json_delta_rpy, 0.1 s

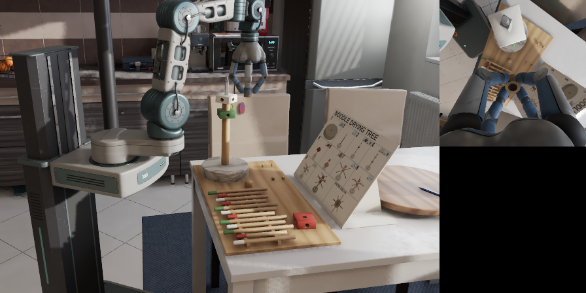R 368 348 1113, 1 0 -100, 96 27 1, 23, tips 0 -21 157, 21 0 157, 0 22 157, -22 0 157. Base. Camera 816 -1087 1439, -34 88 -34, 93 36 1

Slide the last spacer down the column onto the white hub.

{"arm": {"position": {"x": -18.4, "y": 7.8, "z": 16.7}, "rotation": {"roll": 0.1, "pitch": 0.2, "yaw": 0.0}, "grip": 0.05}}
